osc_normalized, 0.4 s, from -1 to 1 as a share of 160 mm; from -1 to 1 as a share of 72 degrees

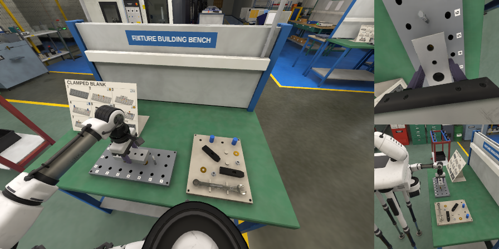R 520 297 65, 0 0 -100, -100 1 0, 56. Base. Head 8 44. Camera 251 12 549, 71 10 -70, 14 -99 0

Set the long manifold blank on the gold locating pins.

[-0.003, 0.000, -0.035, 0.000, 0.000, 0.000, 0.17, 0.000, 0.000, 0.000, 0.000, 0.000]
